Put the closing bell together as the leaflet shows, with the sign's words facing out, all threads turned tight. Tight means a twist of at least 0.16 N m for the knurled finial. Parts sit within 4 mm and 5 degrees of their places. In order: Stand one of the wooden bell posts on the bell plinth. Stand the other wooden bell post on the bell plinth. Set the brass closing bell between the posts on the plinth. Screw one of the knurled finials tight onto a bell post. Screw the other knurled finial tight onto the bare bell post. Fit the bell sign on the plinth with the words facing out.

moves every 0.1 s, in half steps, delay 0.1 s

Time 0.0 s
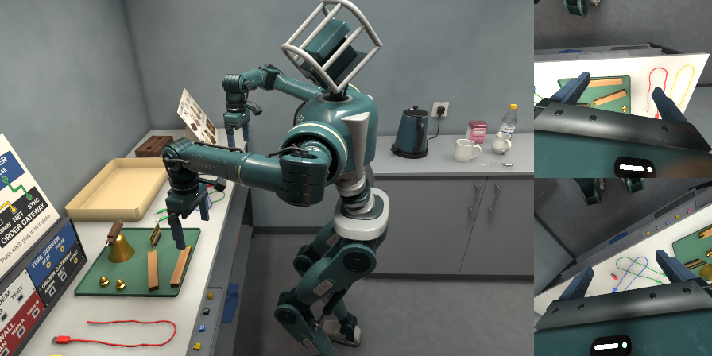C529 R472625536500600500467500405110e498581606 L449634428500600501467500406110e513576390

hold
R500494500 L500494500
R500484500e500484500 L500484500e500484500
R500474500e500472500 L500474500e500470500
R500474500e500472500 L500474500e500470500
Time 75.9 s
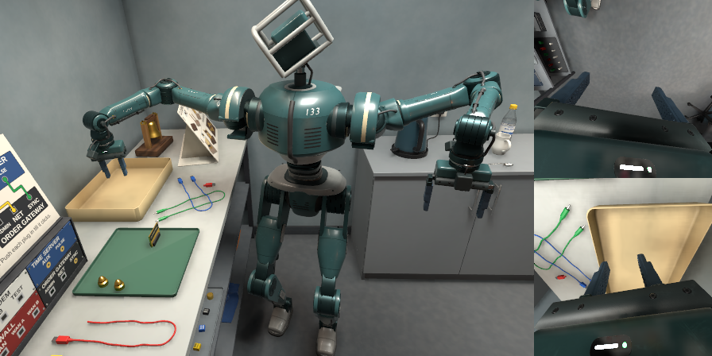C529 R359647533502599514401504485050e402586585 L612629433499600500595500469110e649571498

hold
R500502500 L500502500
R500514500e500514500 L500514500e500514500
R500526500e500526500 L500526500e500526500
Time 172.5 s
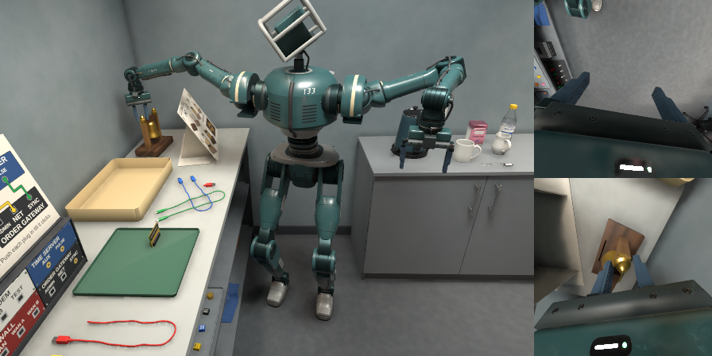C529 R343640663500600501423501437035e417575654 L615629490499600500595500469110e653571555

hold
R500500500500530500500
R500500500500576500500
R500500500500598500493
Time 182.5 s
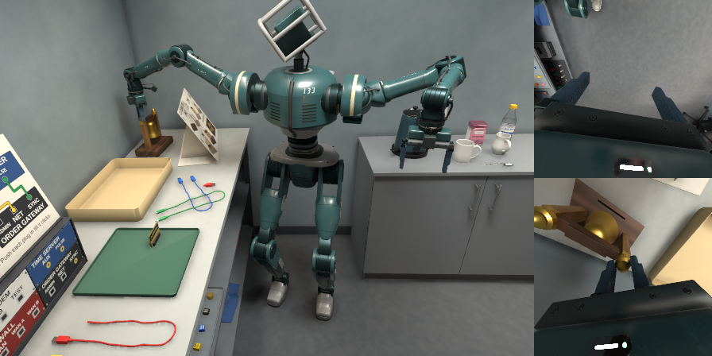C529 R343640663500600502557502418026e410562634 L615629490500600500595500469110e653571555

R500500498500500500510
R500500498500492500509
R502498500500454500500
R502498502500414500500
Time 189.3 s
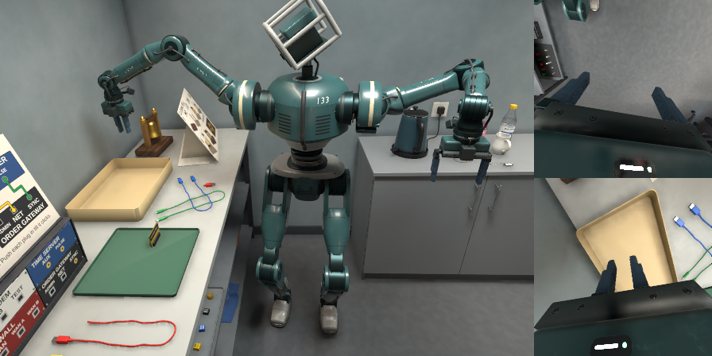C529 R349628593501599514597502476025e417546577 L632628472499600499598500482110e661571542

B517498519
B510498511
B512495514
B519491521
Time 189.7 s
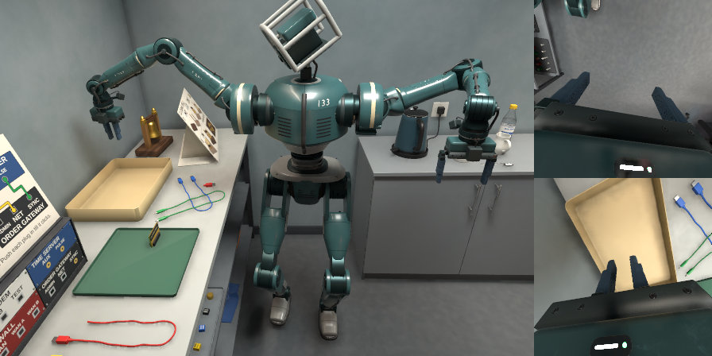C529 R346628576501599514598502481025e415546565 L635629471499600500599501487110e659571542

B520491522
B511495512
hold
hold
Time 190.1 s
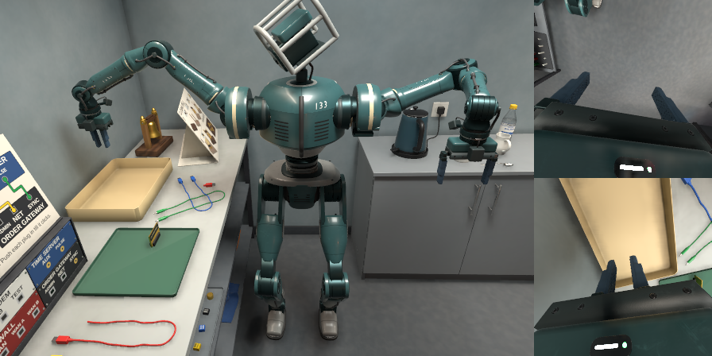C529 R341629560500599514599502486025e411546555 L635629469500600500600500492110e657571542

hold
hold
hold
hold
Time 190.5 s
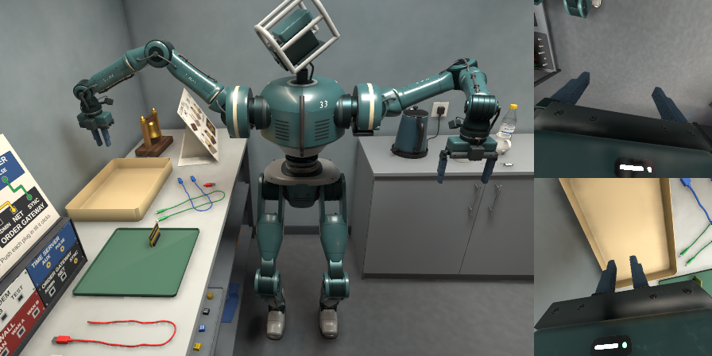C529 R341629561500599514599502486025e411546555 L635629470500600500600500491110e657571542

hold
hold
hold
R500506500 L500506500
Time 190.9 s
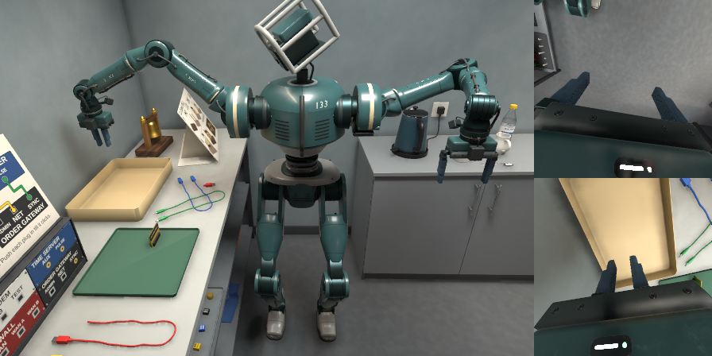C529 R341628561500599514599502486025e411546555 L635629470500600500600500491110e657571542

R500518500e500518500 L500518500e500518500
R500532500e502534500 L500532500e500536500
R500544500e500544500 L500544500e500544500
R500552500e498546500 L500552500e500542500
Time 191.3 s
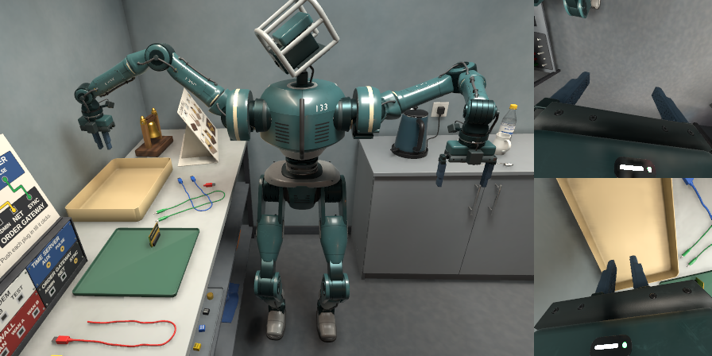C529 R341634561500599514599502486025e411552555 L635634470500600500600500491110e657577542

R500552500e498544500 L500552500e500542500
R500544500e500540500 L500544500e500542500
R500538500e500540500 L500540500e500540500
R500538500e500540500 L500538500e500540502
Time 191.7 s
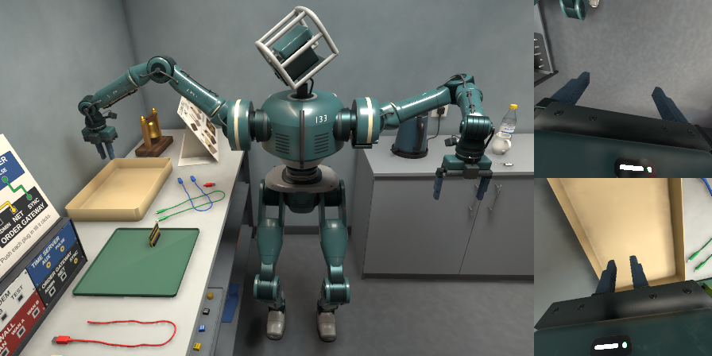C529 R341645561500599514599502486025e411562555 L635645470500600500600500492110e657586542

R500536500e502538500 L500534500e500540500
R500540500e500540500 L500538500e500540500
R500542500e500540500 L500542500e500540500
R500538500e500538500 L500538500e500538500
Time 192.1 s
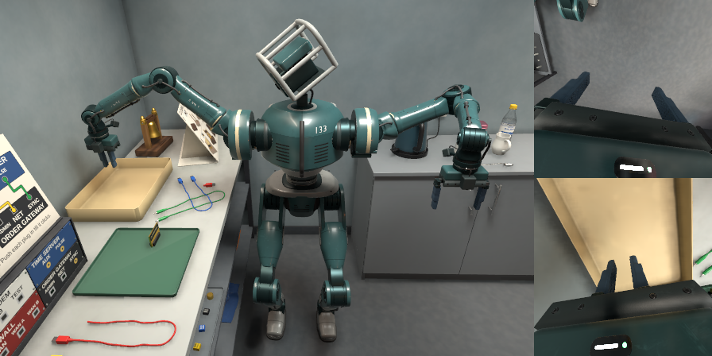C529 R341653561500599514599502486025e411571555 L635653470500600500600500492110e657595542

R500532500e502536500 L500532500e500538500
R500518500e504530499 L500520500e500532502
R500506500
hold
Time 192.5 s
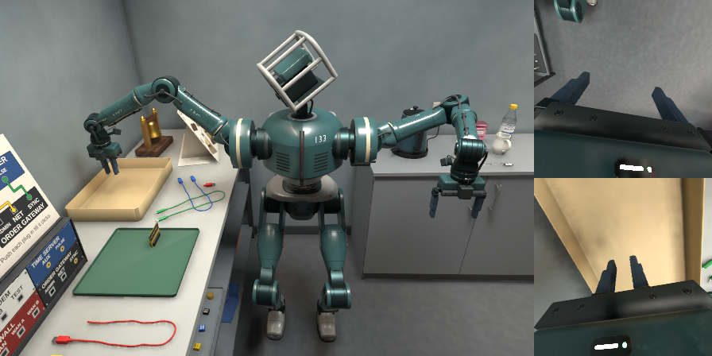C529 R341659561500599514599502485025e412577555 L635659470500600500600500491110e657602542

hold
hold
hold
hold
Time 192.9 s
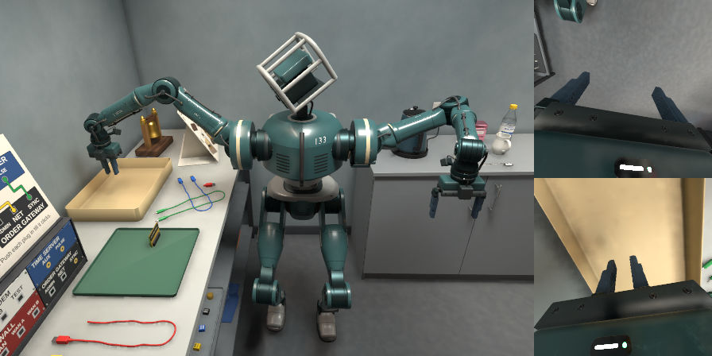C529 R341659561500599514599502486025e411577555 L635659470500600500600500492110e657601542

R511504482
R523508462502500499500
R536510443508500500500
R548512427515498499500
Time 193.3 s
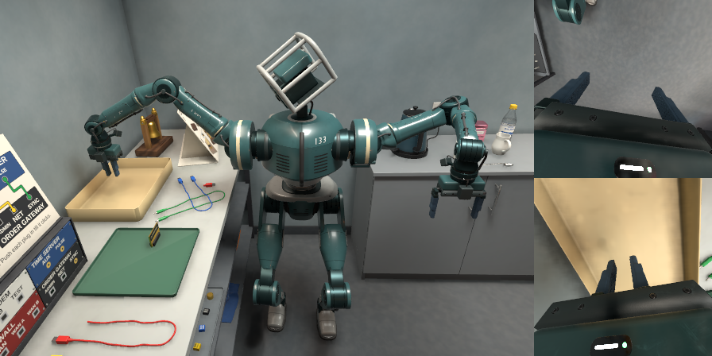C529 R345660556500599515599502486025e414574550 L635659470500600500600500491110e657601542

R562512414519498498500
R568512407521498497500e531480421
R571510404524498495500e525488438
R572508406526498496500e516496461
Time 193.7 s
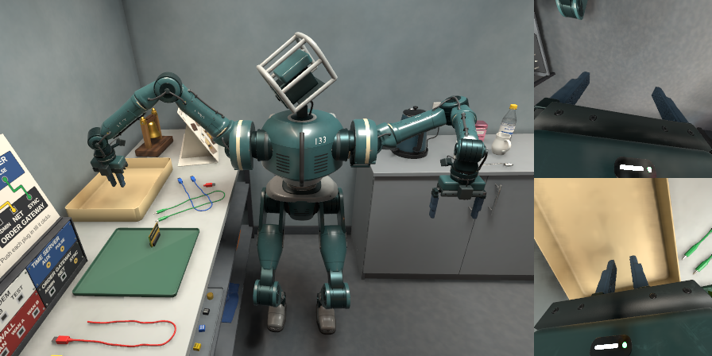C529 R358662537501595530599503488025e420569534 L635659470500600500600500492110e657601542

R572504406526496496500e505504470
R572502406526496496500e494514472
R572502408528498496500e483524469
R572500408528498494500e474538463
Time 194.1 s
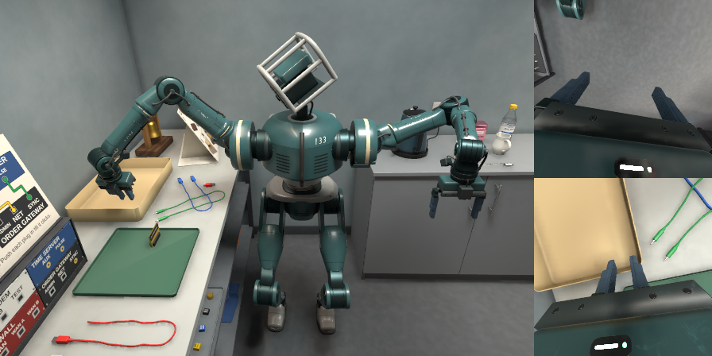C529 R373663516502587549600503491025e419572527 L635659470500600500600500491110e657601542

R570498408528498494500e474548453
R570498406528498496500e493548426
R568502407528498496500e512550406
R565508411526498494500e518556408
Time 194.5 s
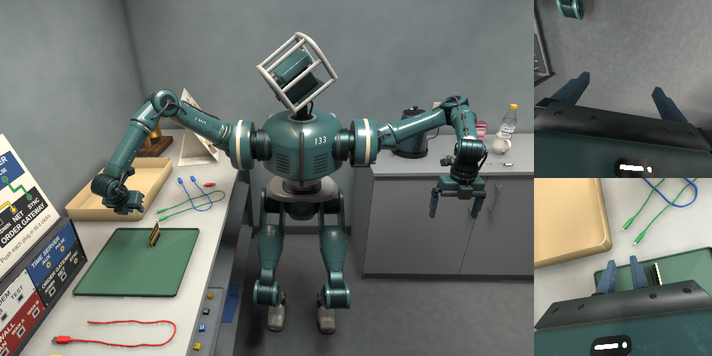C529 R388663495502574567600502494025e417582511 L635659470500600500600500491110e657601542

R553516424520500495500e524554419
R541522442513500497500e524548434
R525524463
R513522480500500498500
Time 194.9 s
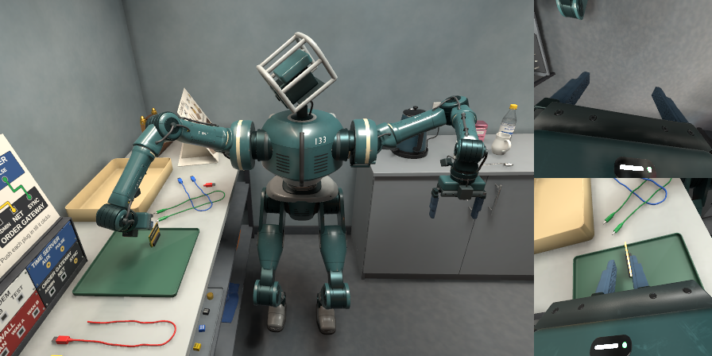C529 R398666480504564577600501495025e422592496 L635659470500600500600500491110e657601542

R503514495
R500506498
hold
hold
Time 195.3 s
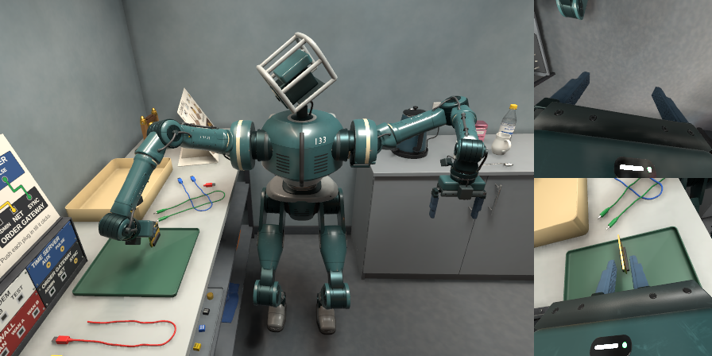C529 R399669478504564577600500494025e422594495 L635659470500600500600500491110e657601542

hold
hold
hold
R500504502
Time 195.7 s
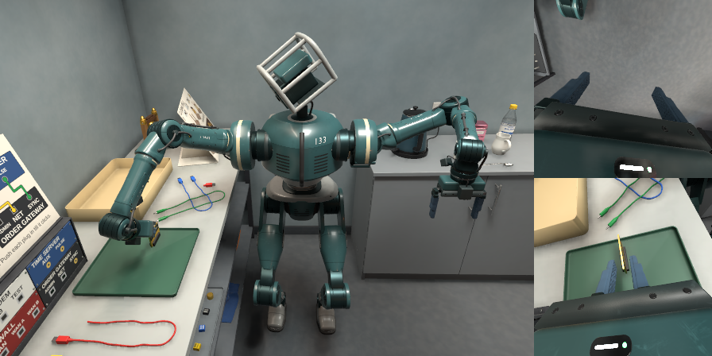C529 R399669478504564577600500494025e422594495 L635659470500600500600500492110e657601542

R497508503
R497510503
R497510503
R497510503
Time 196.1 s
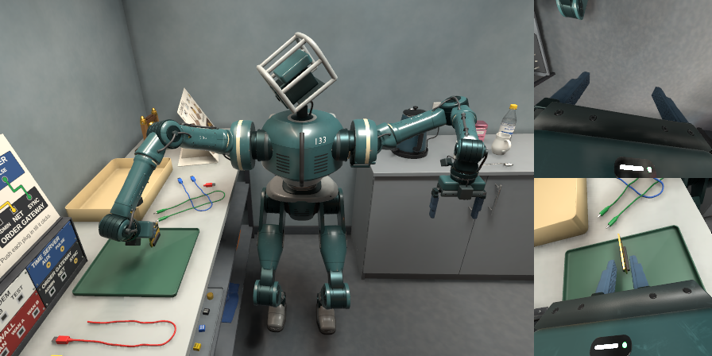C529 R399670479504564577600500495025e421595495 L635659470500600500600500492110e657601542

R497510503
R500512502
R500512500
R500510500
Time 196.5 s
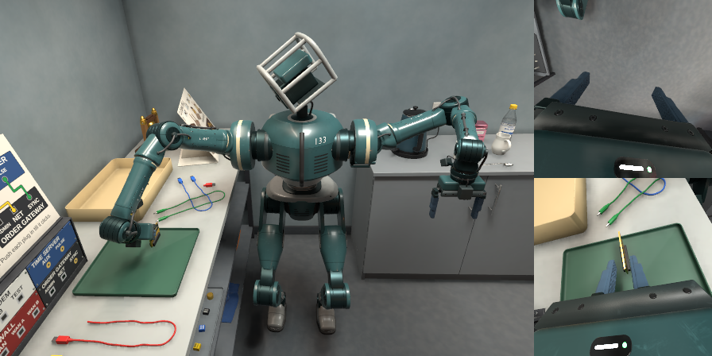C529 R398673480504564577600500495025e421596495 L635659470500600500600500491110e657601542

R500508500
R500510500
R500510500
R500510500
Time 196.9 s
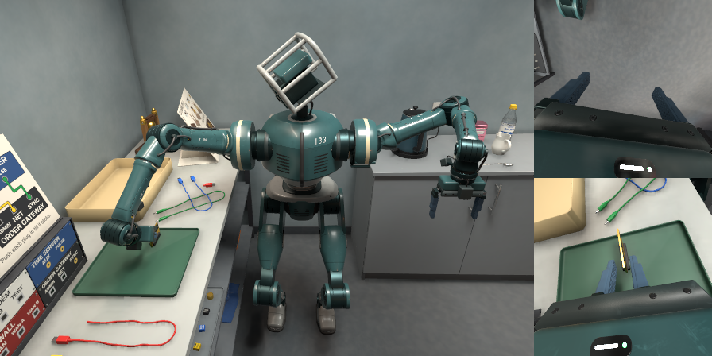C529 R398675480504564577600500495025e421597494 L635659470500600500600500491110e657601542

R500510500
hold
hold
R500500500500500500475
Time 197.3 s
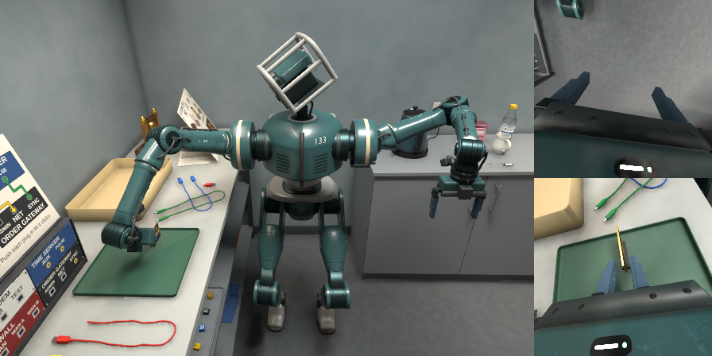C529 R398677480504564577600500494025e421598494 L635659470500600500600500491110e657601542

hold
hold
hold
hold
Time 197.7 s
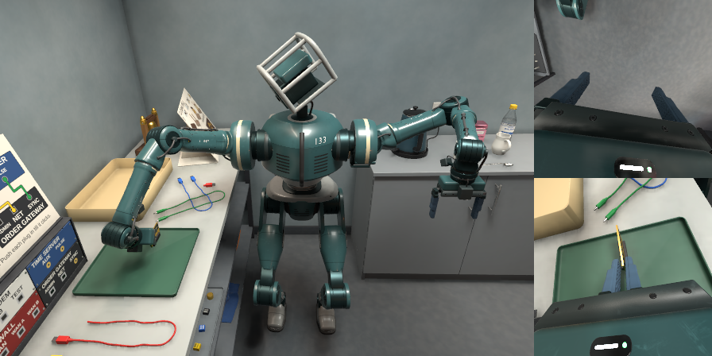C529 R398677480504564577600500494003e421598494 L635659470500600500600500492110e657601542

hold
hold
hold
hold
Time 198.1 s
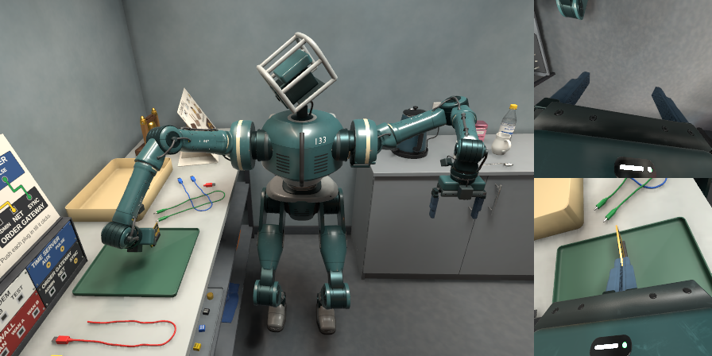C529 R398677480504564577600500494002e421598494 L635659470500600500600500492110e657601542

R500480500
R499458504
R490442524
R478440548
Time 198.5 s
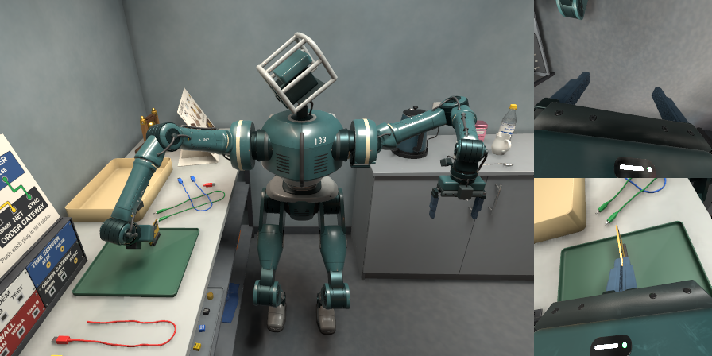C529 R398671480504564577600500495002e421592497 L635659470500600500600500492110e657601542

R465444576
R459452595
R455458609500502500500
R456464613
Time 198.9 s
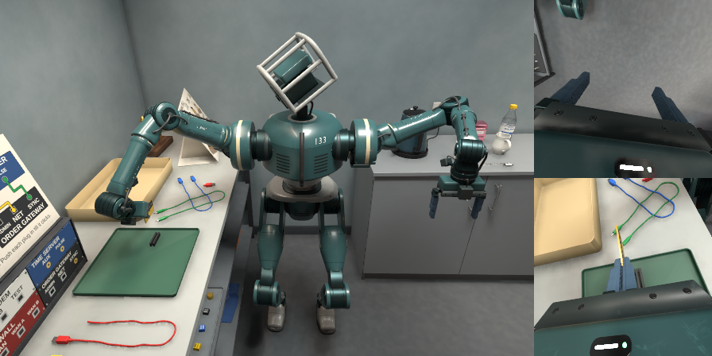C529 R390659498504565576600500494002e416581516 L635659470500600500600500492110e657601542

R461470612502502500500
R462472614
R464476617502502500500
R466480617
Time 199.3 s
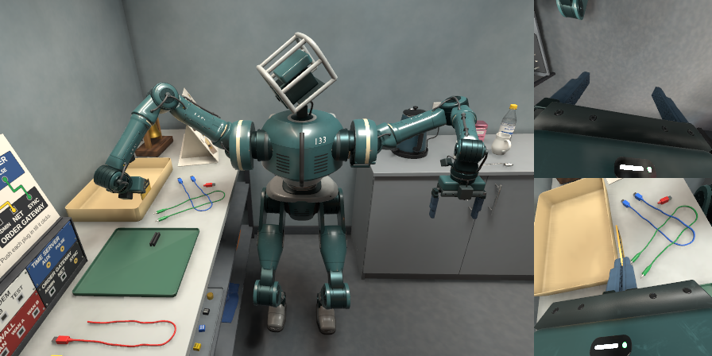C529 R382653523506565576600500493002e415574535 L635659470499600500600500492110e657601542

R467482620504502501500
R469484620504502501500
R471486621502502500500
R472488623
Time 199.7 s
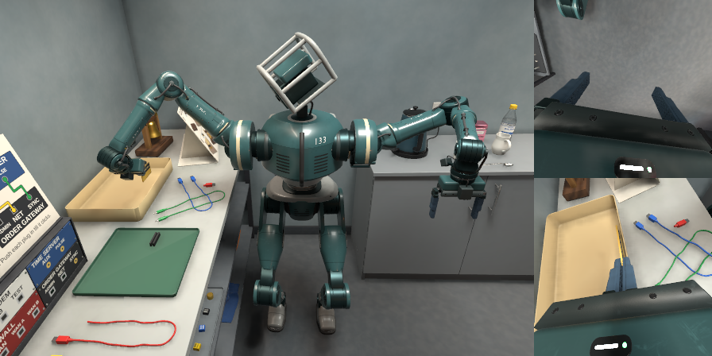C529 R376649550507564577600499491002e418569550 L635659470499600500600500492110e657601542

R475492621502502500500e515490557
R476494624
R479496622501502502500
R482498625501502502500
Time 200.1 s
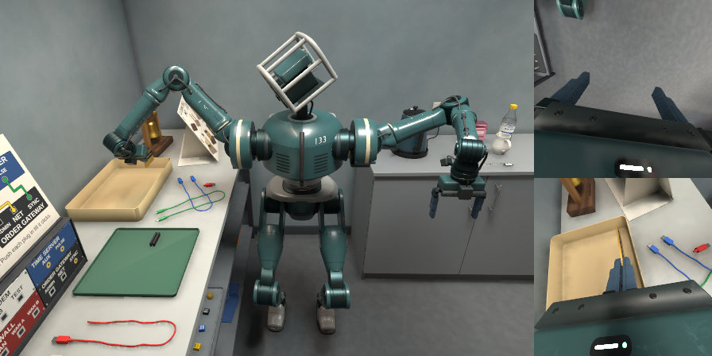C529 R372648576509564576599499490002e422568562 L635659470500600500600500492110e657601542

R484500624502502500500
R484502624502502500500e506510543
R486504624503502503500e504514544
R488506625503502503500e502518542
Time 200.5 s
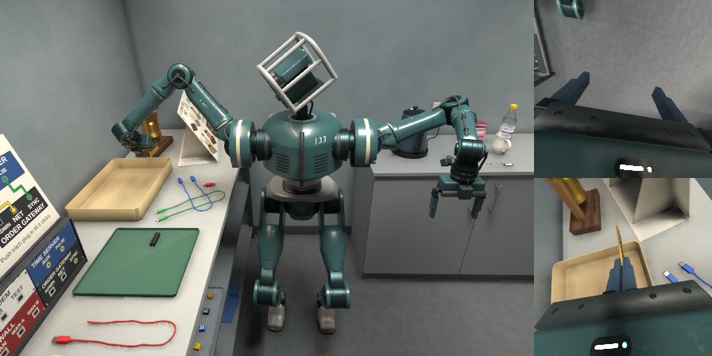C529 R369650603510564576599498488002e423570571 L635659470499600500600500491110e657601542

R490510625501502502500e500522541
R492514626e495524538
R494516626502502500500e482522514
R497518625e472528504
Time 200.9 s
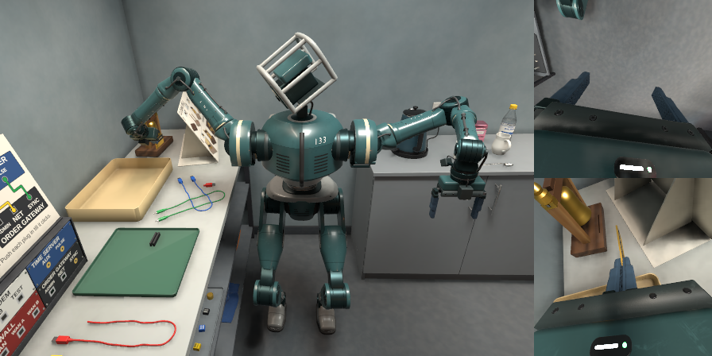C529 R368653630512564576599499486002e421575579 L635659470499600500600501491110e657601542

R495520622503500503500e478538523
R494522620503500503500e485550546
R487526612e485562552
R478530600e487574554
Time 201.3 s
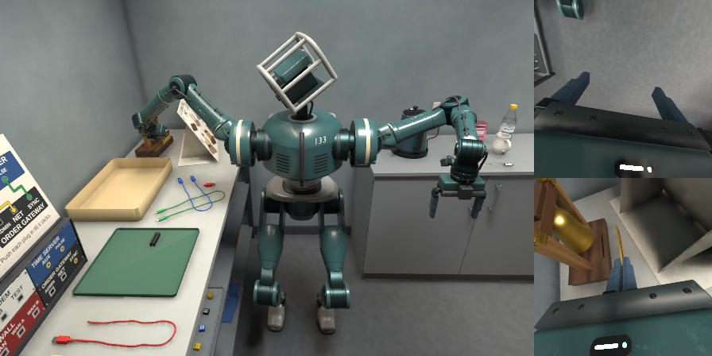C529 R368659657513563576599499485002e418587588 L635659470499600500600501491110e657601542

R462524565e482576541
R449514533
R454506513
R469500507
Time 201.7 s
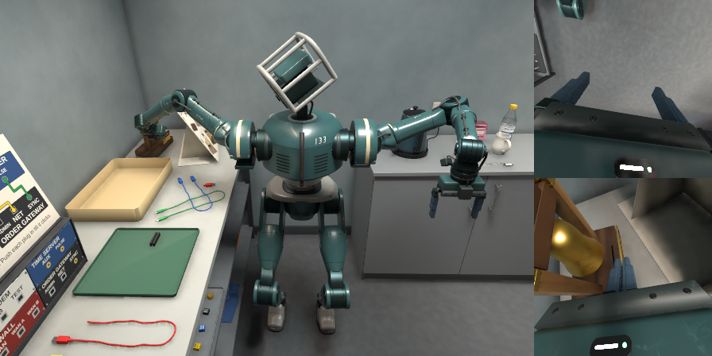C529 R360665668512563576599499485002e413602593 L635659470499600500600501492110e657601542

R485498504e496522509
Re502510511
hold
hold
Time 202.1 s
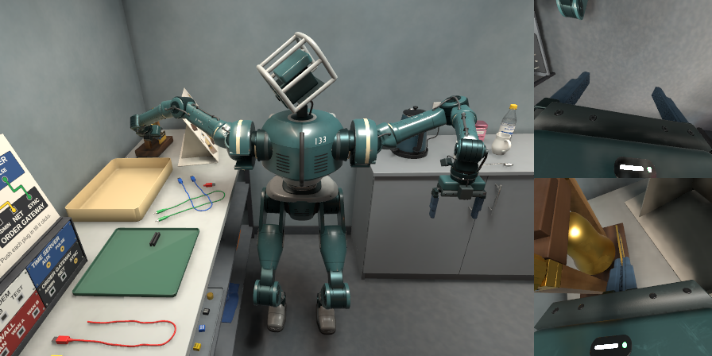C529 R357665669512563577599499485002e413605594 L635659470500600500600500492110e657601542

hold
hold
hold
hold
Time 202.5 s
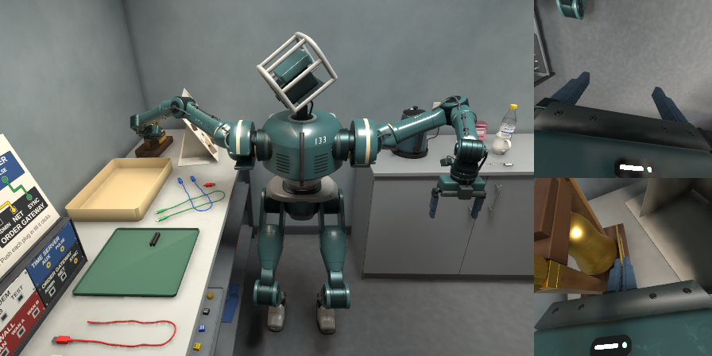C529 R357665669512563577599499485002e413605594 L635659470500600500600500491110e657601542

R500498500
hold
hold
hold
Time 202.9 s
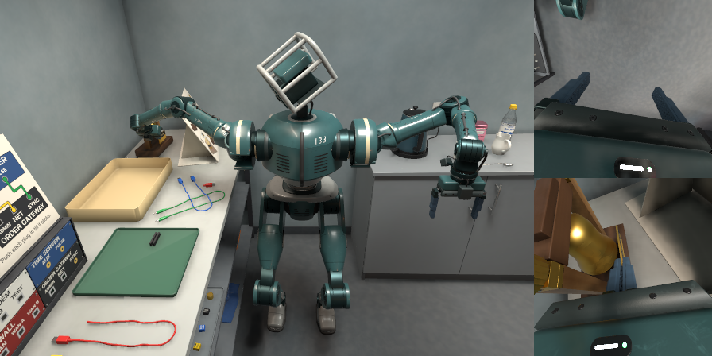C529 R357665669512563577599499485002e413605594 L635659470500600500600500491110e657601542

hold
hold
R500500500502502500500
R498502500506502499500
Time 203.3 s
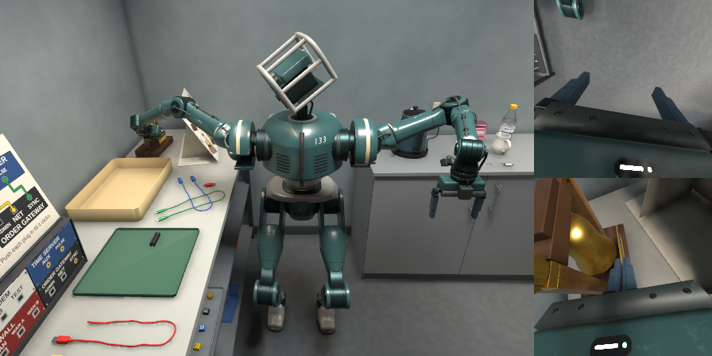C529 R357665669512563577599500485002e413605594 L635659470500600500600500492110e657601542

R498504500511500497500e494510499
R497506497513500497500
R497506497513500499500e496510499
R498506500
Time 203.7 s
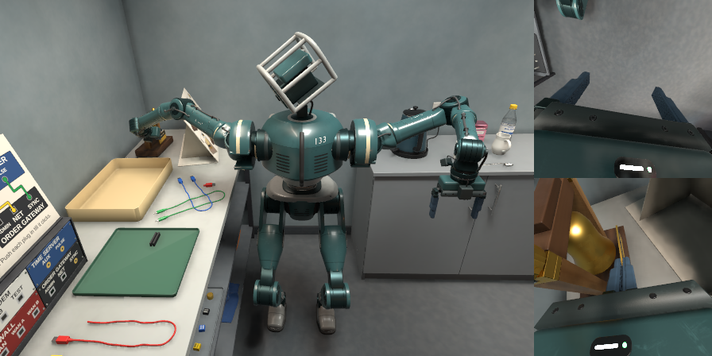C529 R356666669513556582599499484002e411607594 L635659470500600500600500492110e657601542

R502506500
R502506500e503508511
R500506500
R500504500
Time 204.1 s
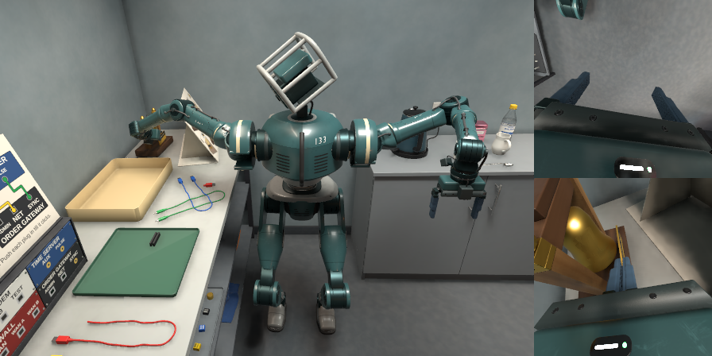C529 R356667669513555583599500484002e412608595 L635659470500600500600500492110e657601542

R500504500
R500504500
R500504500
hold
